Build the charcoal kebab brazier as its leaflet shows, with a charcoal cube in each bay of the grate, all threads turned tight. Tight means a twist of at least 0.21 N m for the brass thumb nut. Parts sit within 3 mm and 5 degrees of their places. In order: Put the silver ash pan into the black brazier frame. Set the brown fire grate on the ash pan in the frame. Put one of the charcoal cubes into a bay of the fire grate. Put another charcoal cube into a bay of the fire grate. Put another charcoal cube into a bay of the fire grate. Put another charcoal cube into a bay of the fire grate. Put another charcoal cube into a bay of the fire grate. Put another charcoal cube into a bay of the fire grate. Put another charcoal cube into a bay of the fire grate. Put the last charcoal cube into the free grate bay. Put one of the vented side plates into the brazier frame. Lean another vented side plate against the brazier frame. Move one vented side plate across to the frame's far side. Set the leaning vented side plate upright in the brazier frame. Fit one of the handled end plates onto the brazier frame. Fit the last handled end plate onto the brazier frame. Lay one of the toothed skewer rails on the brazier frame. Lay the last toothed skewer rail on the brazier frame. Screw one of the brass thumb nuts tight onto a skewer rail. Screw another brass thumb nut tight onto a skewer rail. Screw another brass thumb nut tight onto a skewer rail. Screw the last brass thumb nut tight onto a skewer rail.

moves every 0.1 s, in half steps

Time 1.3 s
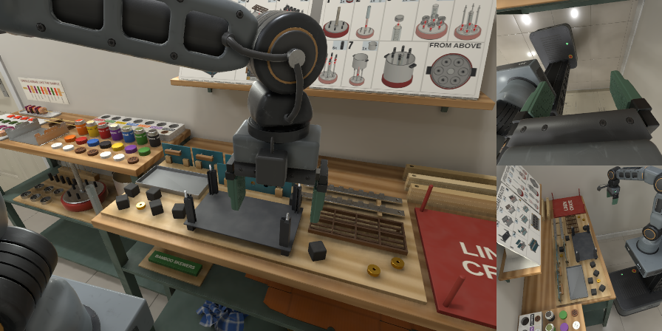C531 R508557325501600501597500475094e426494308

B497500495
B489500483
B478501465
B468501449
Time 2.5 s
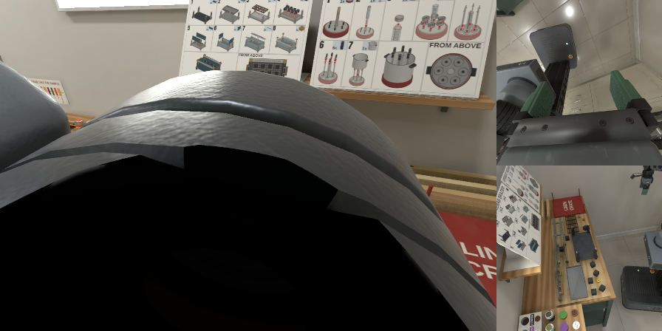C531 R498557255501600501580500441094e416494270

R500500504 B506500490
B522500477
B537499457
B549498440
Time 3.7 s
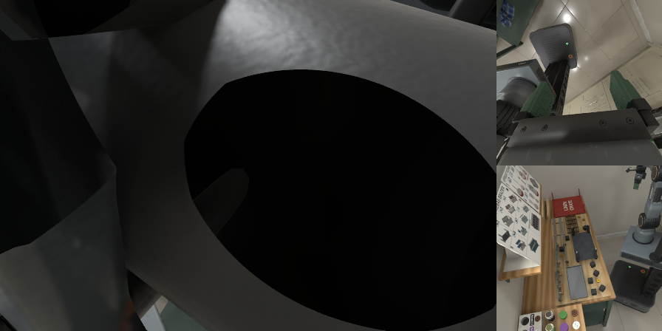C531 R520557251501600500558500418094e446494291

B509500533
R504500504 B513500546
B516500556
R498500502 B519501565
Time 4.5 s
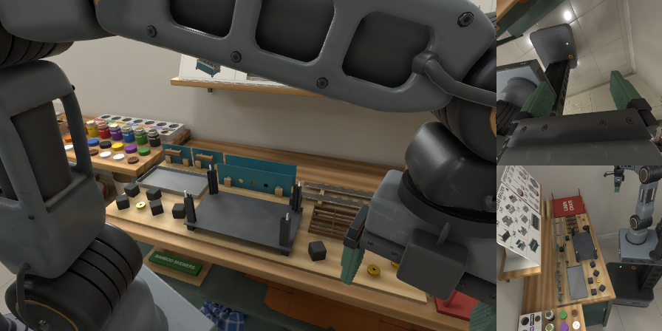C531 R537557295501600500582500442094e454494308

B522501573
B520501566
B517501557
B513501545
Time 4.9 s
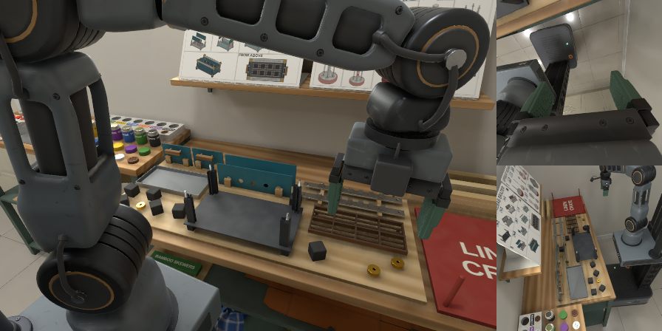C531 R540557323501600500591499459094e456494318

B510500532
B506500517
R502500498
hold
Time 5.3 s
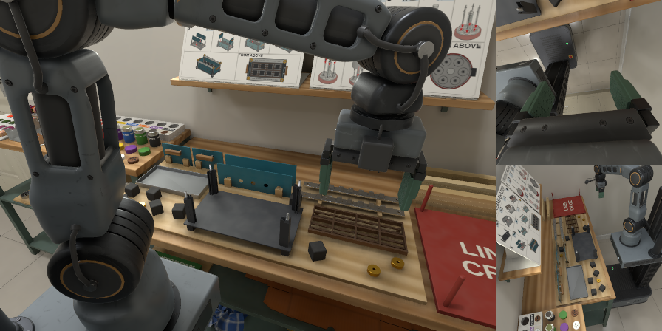C531 R539557332501600500594499465094e456494322

hold
hold
hold
hold
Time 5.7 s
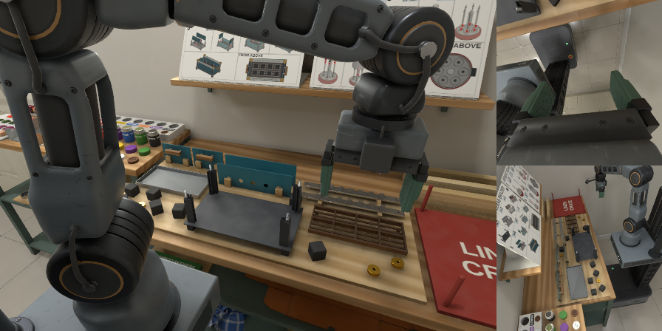C531 R540557331501600501594499465094e456494322

R487506515500504500460
R475512536500510500460
R457520560500518500460
R444526575500526500500
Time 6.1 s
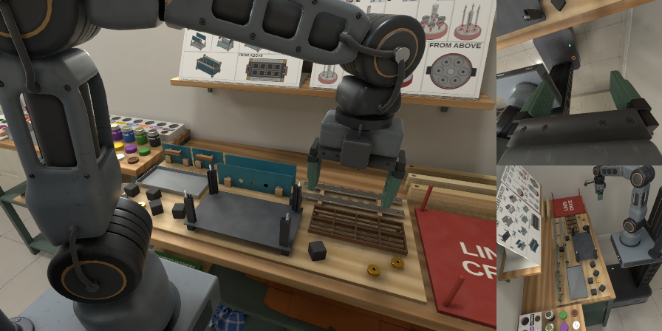C531 R534560338501600500591499458089e452494322

R438528583500530500460
R437530585500532500460
R437532587502532500460
R435530587502530500462
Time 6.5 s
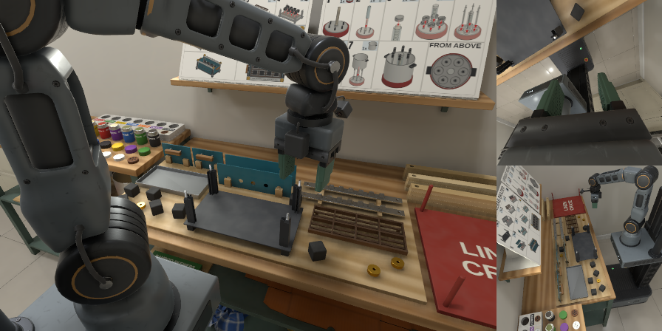C531 R521566356501600500579499439053e446493321

R435530587500530502500
R437530587500532502500
R437530587502532500500
R435530587502530500500
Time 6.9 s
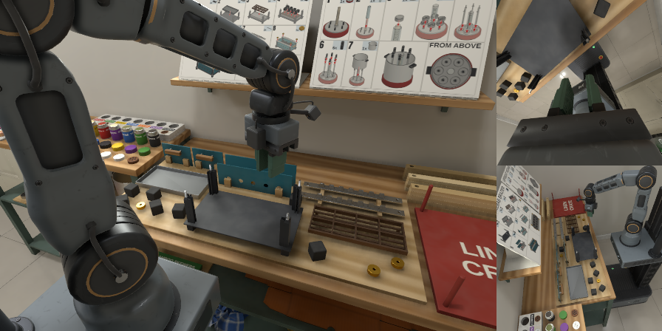C531 R507573374501600500563499422024e447493321

R435532587502530500500
R437532587502532502500
R437530589502532502500
R437530589500530500500
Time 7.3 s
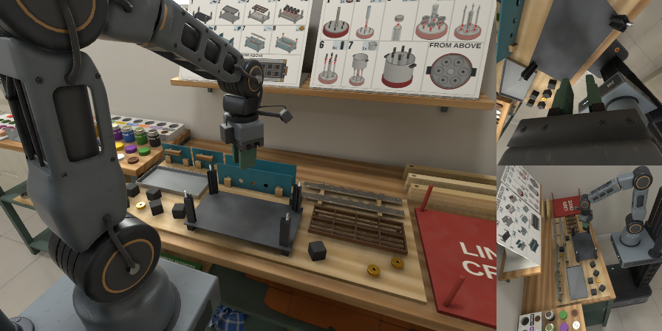C531 R493579392501600500544500410024e451494328

R435530589500530500500
R435532589502532500500
R437530587502532500500
R437530587502530502500
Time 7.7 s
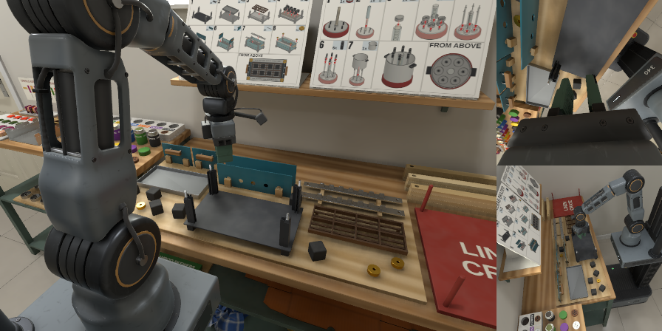C531 R479586411501600500522500402024e453496340

R437530589502530502500
R435532589502532500500
R437532589500532500500
R437530589500530500500
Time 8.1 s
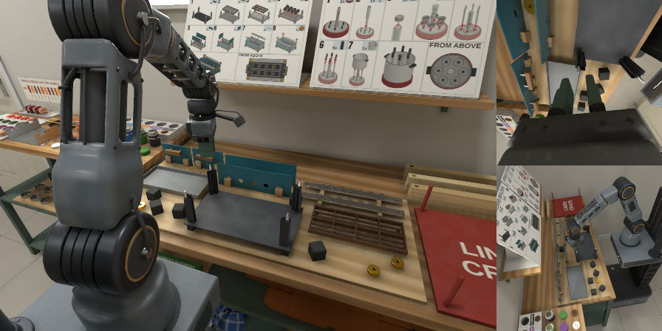C531 R466591427501600500502500400024e452502356

R437530589502530502500
R435532589502530502500
R435532589502530500500
R437532587502526500500
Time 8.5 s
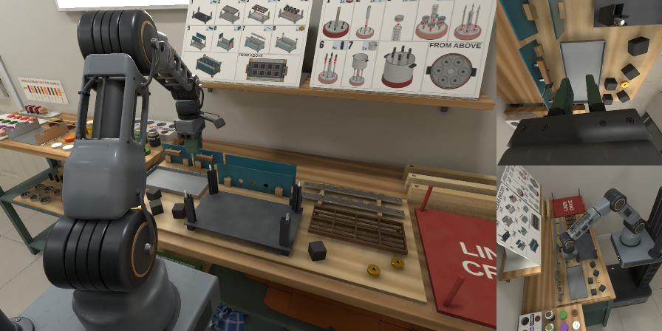C531 R451599448500600500477500403024e448512371

R439534585502520500500
R444538581500514500500
R459538561500508500500
R475534538
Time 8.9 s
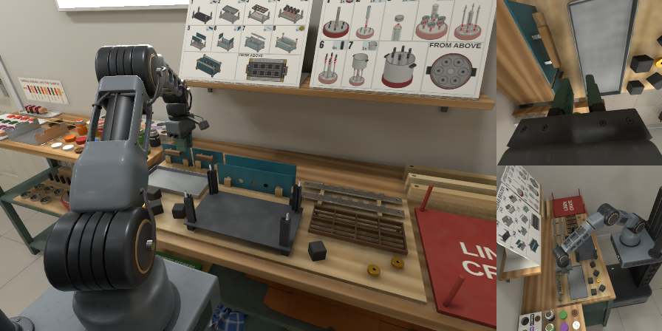C531 R439606463500600500467500406024e443526384

R489520517
R496506506502500502500
R500500502
hold
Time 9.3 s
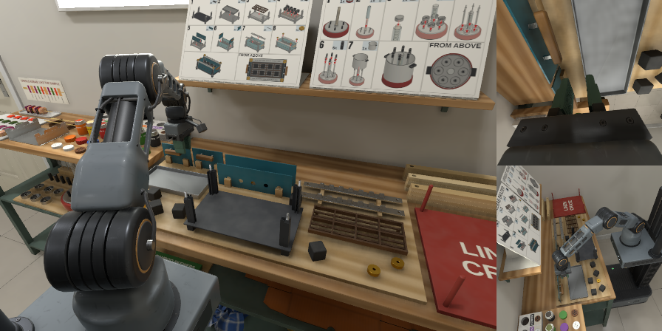C531 R437609466500600501466500406024e443528386

R502504498
R496516496
R492530495
R492542495
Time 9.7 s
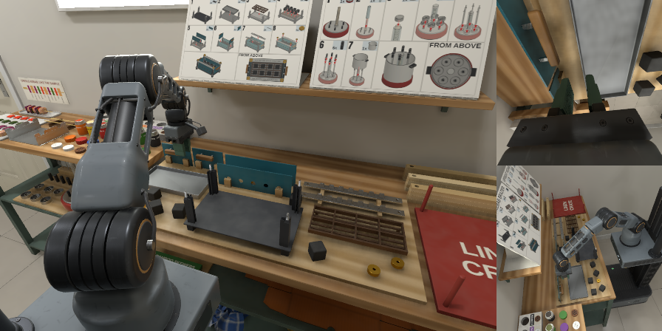C531 R436612465500600501466500406024e442529387

R494546494
R496548496
R498550498
R500550500
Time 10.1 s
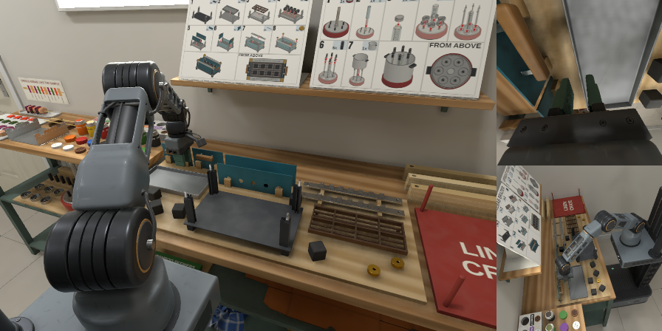C531 R436622464500600500466500406024e442533389

R500548500
R500540500
R500532500
R500518500
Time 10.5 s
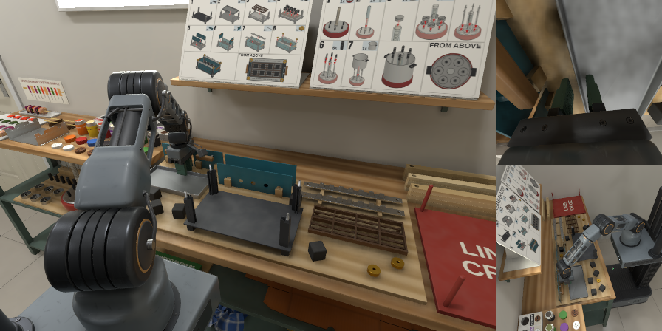C531 R436631464500600500466500406024e442538392

hold
hold
hold
R500500500500500500476
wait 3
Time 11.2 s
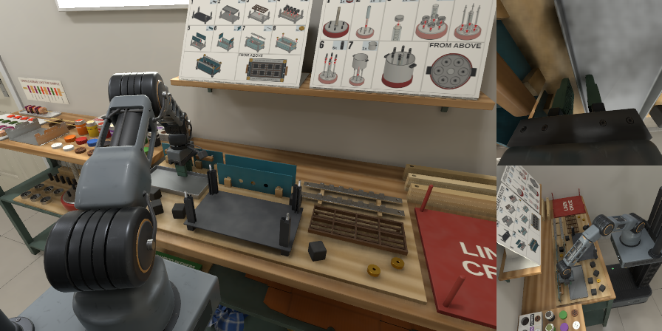C531 R435632464500600501466500406019e441538392

hold
hold
hold
hold
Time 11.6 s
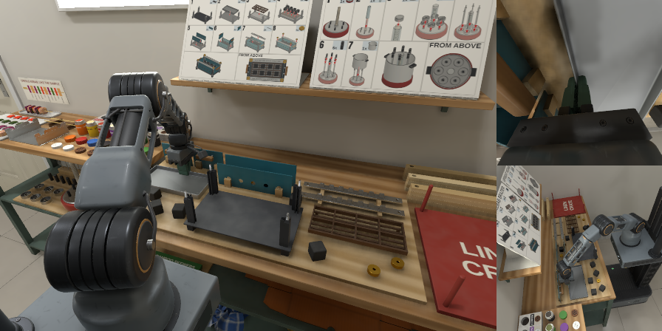C531 R435632464500600501466500406003e441538392

R500490500
R500474500
R500448500
R500422498
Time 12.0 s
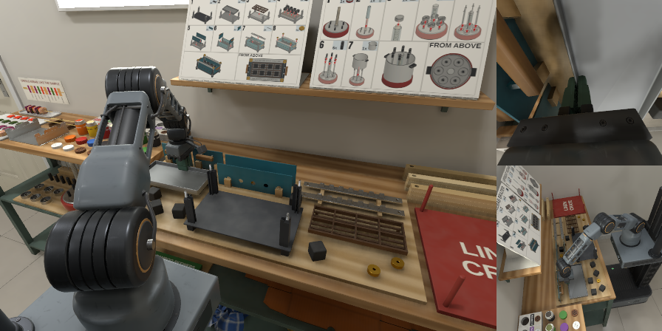C531 R435625464500600501466501406003e442535390

R502400496
R507392489
R515398481
R522410472
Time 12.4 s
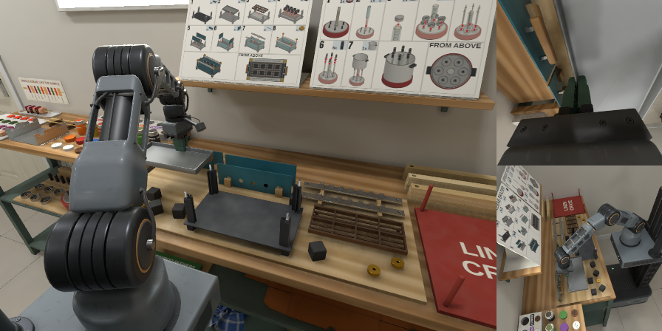C531 R437604462500600501466501406003e443524383

R531424459
R540438449
R549448436
R558458423
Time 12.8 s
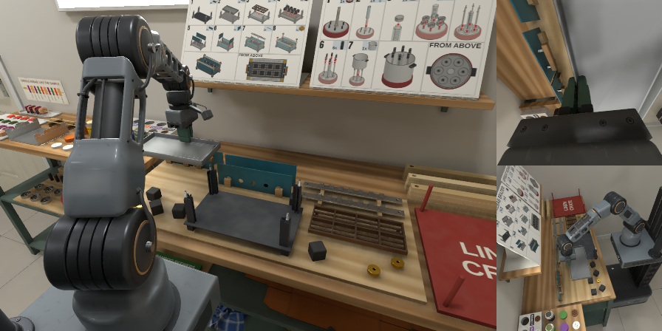C531 R447591450500600502466501406003e446512372

R565472415
R569484412498502500500
R567496414
R564508417
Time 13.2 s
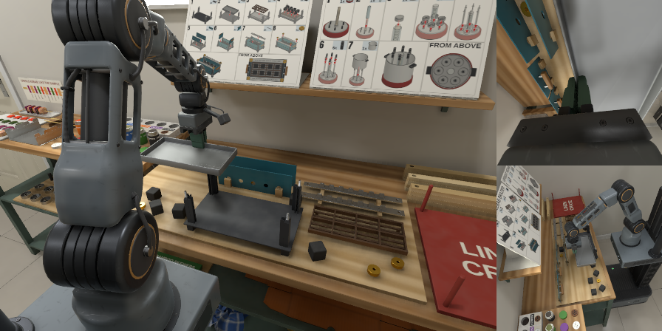C531 R461589432500600502466502406003e451502357

R551522432
R533532457
R515528481
R506514494
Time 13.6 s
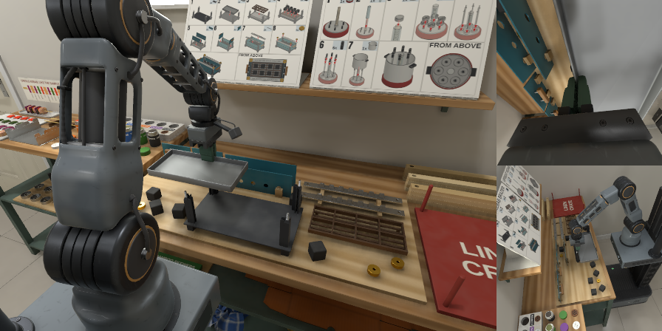C531 R467595424500600502466502406003e453500352

hold
hold
R500498500498500502500
hold
hold
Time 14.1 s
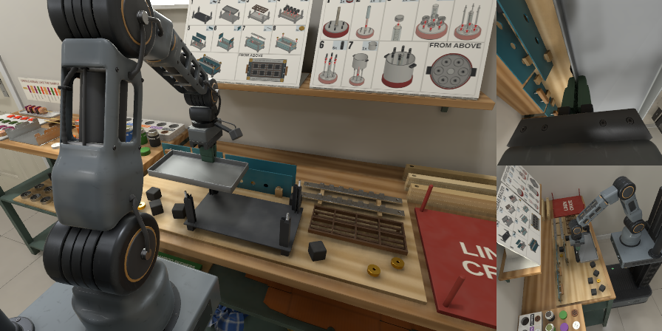C531 R467595424500600501466501406003e453500353

R513496493
R531496488
R553498480496500500500
R566498475
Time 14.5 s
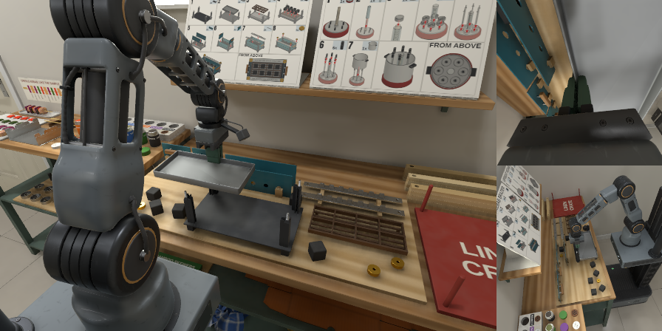C531 R472595422500600501466501406003e455500352

R572498472
R574496470
R570498472
R562500477
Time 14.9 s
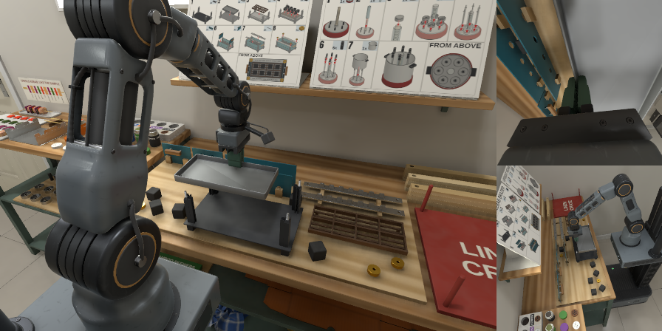C531 R489595416500600500466500406003e460500350

R547506482
R535512487
R521520490
R512528495
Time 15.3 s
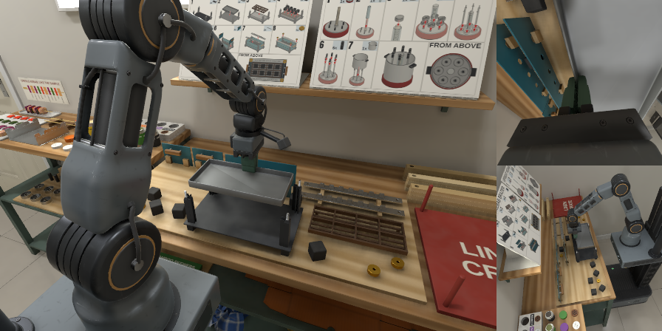C531 R497598413500600500466500406003e463501351

R504544498
R502558498
R500570498
R500574498
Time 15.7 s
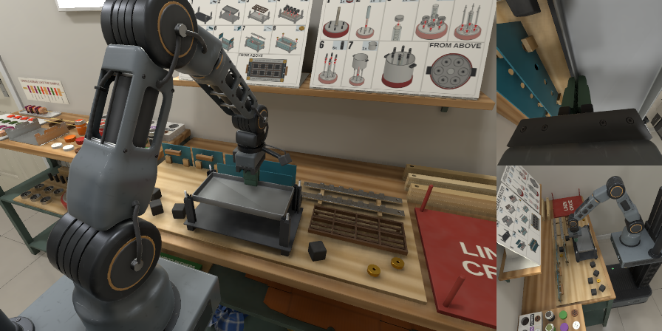C531 R498610413500600500466500406003e467505357

R498568498
R500556500
R500538500
R500524500
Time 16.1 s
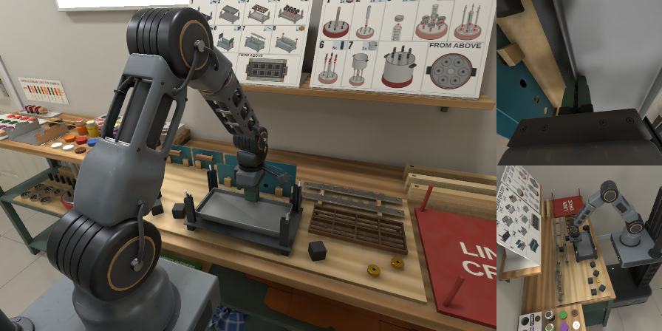C531 R498623413500600500466500406003e471510363

R498510498
hold
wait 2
R500500500500500500519
hold
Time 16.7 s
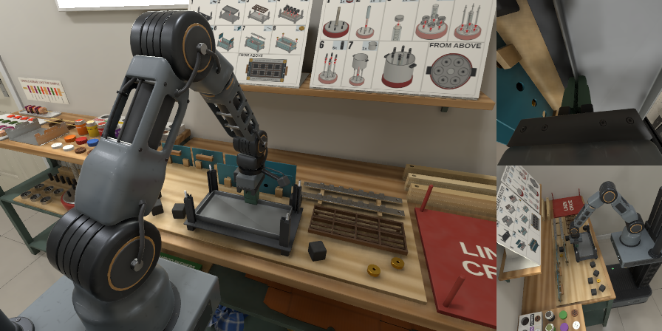C531 R498625413500600500466500406003e471511364

hold
hold
hold
hold
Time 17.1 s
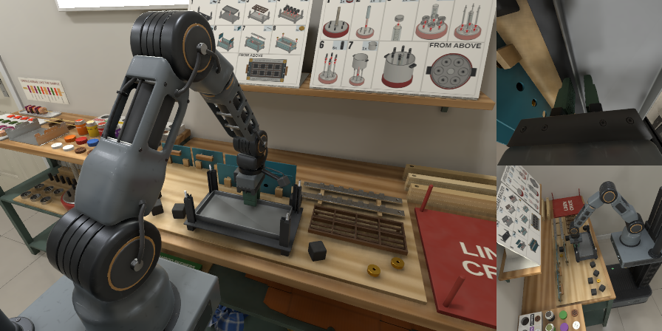C531 R498625413500600500466500406022e471511364

hold
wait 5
R502490500
R502476498
R508458493
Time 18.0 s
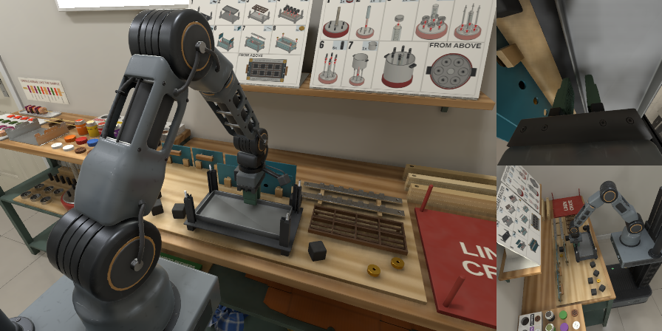C531 R498623413500600500466500406022e470510363

R515444485
R528440474
R541446461
R552458450
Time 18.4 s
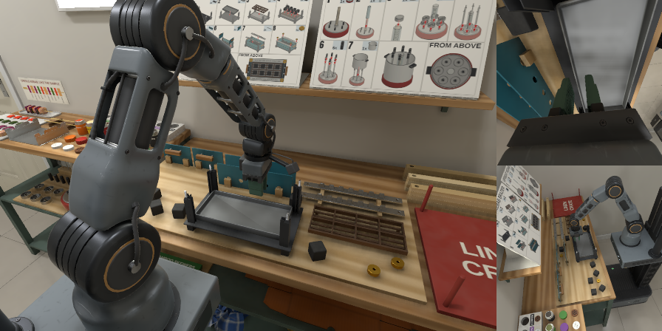C531 R504611407500600500466500406022e469504355

R562472441502500500500
R565484439
R566494441500500500500
R552504452
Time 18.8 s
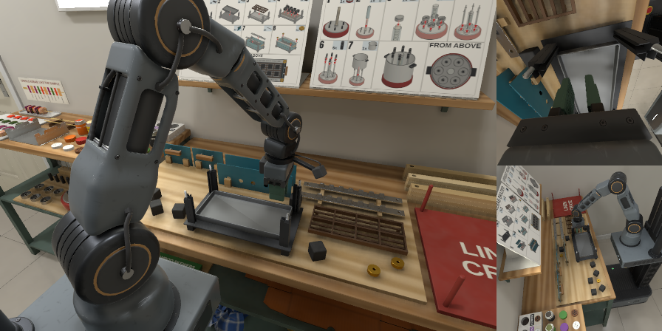C531 R518607395500600501466501406022e472502347

R536516467
R519516482
hold
hold
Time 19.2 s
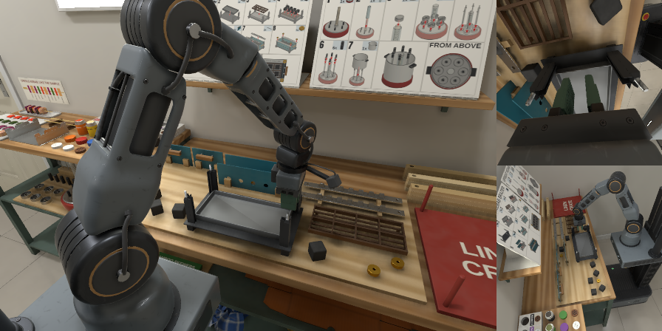C531 R523609390500600501466501406022e475503347

R498500500
hold
R506494502
R518484501
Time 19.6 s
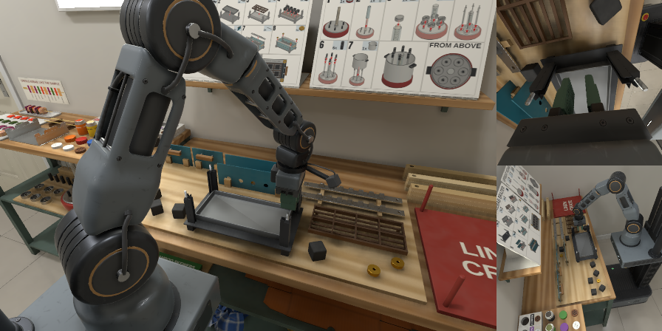C531 R523609390500600501466501406022e475503347

R542486501
R572500502
R594514503
R604524502
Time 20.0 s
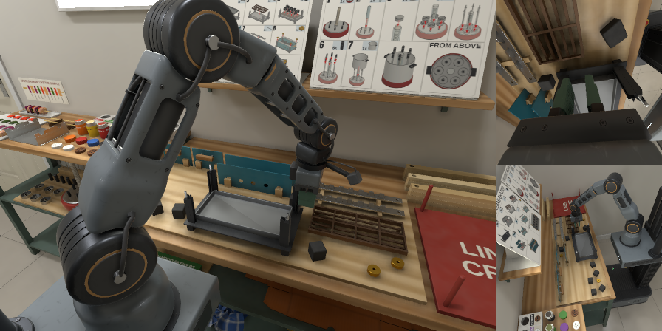C531 R537608391500600501466501406022e483508349

R604530502
R600534502
R582536502
R554534500
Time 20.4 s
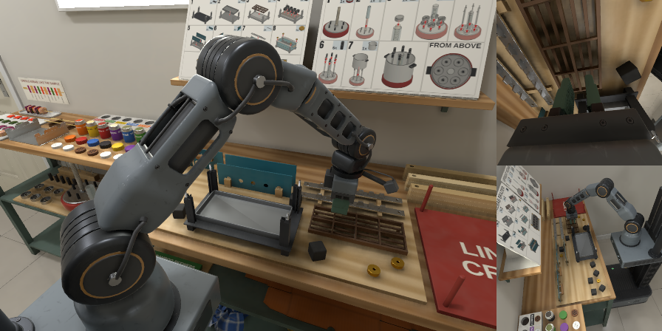C531 R557615391500600501466501406022e497520352

R528526500
hold
R502502502
hold
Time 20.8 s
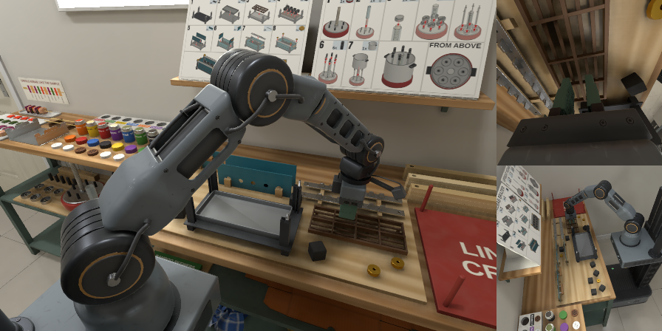C531 R561618391500600501466501406022e500524353

hold
hold
R500512500
R500528500
R500540500
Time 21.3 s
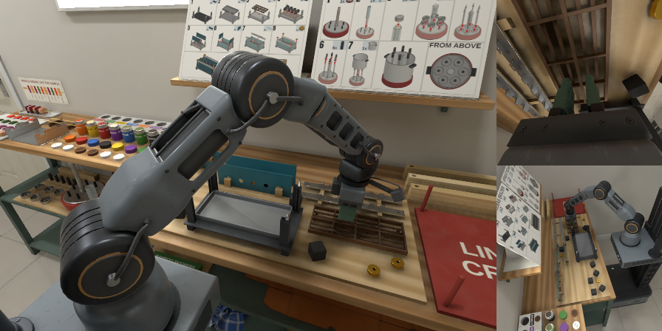C531 R561621391500600501466501406022e500525354

R500542500
R500536500
R500526500
R500512500
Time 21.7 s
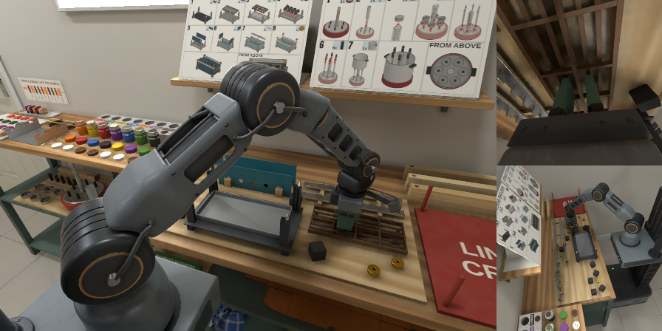C531 R561628391500600501466501406022e503529355

hold
hold
hold
R500500500500500500478
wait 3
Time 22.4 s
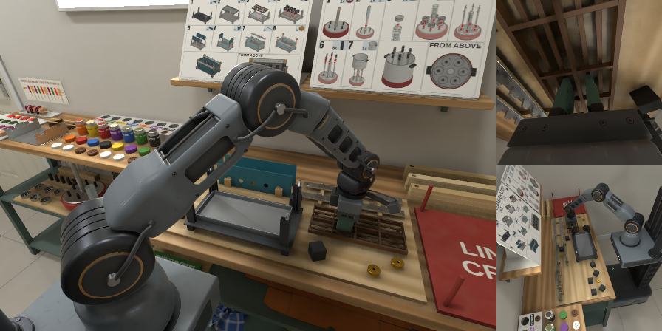C531 R561629391500600501466501406020e503529355

hold
hold
hold
hold
R500492500
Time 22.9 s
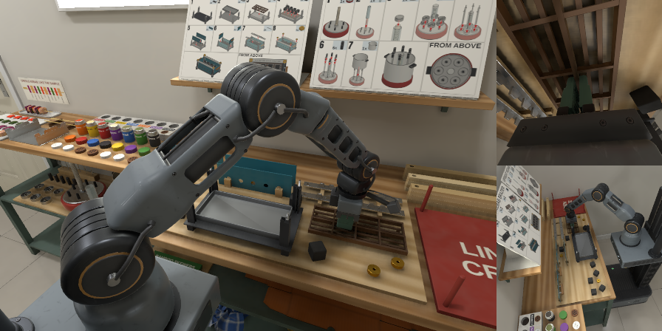C531 R561629391500600501466501406006e503529355

R500476500
R502450500
R502426500
R500406500
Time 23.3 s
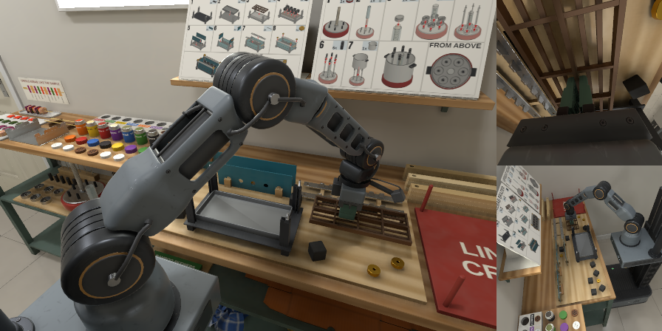C531 R561618391500600501466501406006e500525353

R500396500
R496394500
R490404501
R474418504
